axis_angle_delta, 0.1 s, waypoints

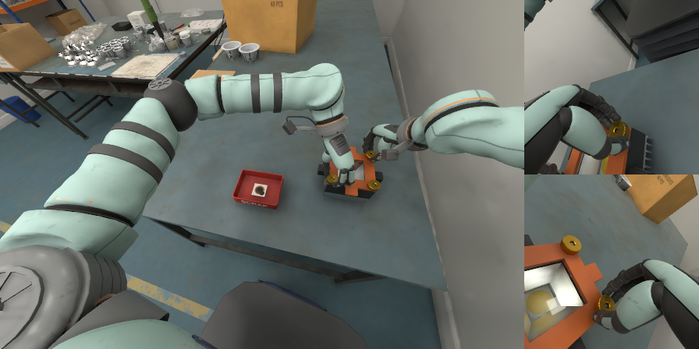R 585 -87 86, 0 0 -100, 89 46 0, 20, tips 13 24 104, 19 56 105, 4 57 105. L 482 -5 86, -1 0 -100, 62 78 0, 20, tips 13 -24 104, 18 -56 105, 3 -57 105. Base. Camera 216 33 464, 49 29 -83, 36 -92 -11

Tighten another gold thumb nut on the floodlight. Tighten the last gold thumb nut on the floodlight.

right position: -0.1 -0.2 0.5; rotation: 0.00 0.02 1.00 23.7; gripper: 2.3; thumb: 0.0 -0.2 0.0; index: 0.1 0.3 0.0; middle: 0.0 0.4 0.0
left position: -0.1 0.0 0.5; rotation: 0.03 -0.01 1.00 22.3; gripper: 2.4; thumb: 0.0 0.2 0.0; index: 0.0 -0.1 0.0; middle: 0.0 -0.1 0.0
base: 0.1 0.1 0.0
